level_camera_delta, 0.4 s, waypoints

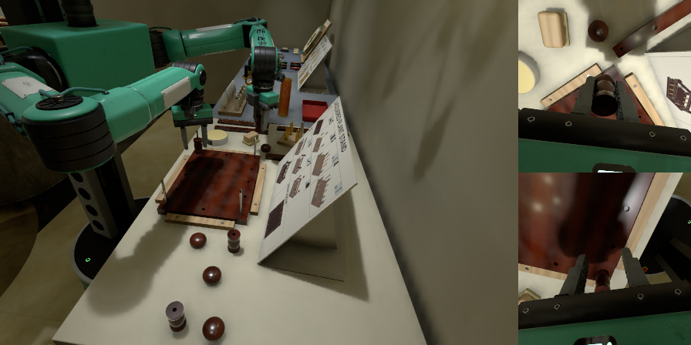R -178 416 718, 0 100 0, -94 0 -34, 46. L 25 386 813, 0 100 0, 62 0 -78, 27. Base. Camera 514, 3 58 81, 100 -5 0

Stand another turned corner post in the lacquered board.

R511500404499500500500 L487492461500500500474 B500500500
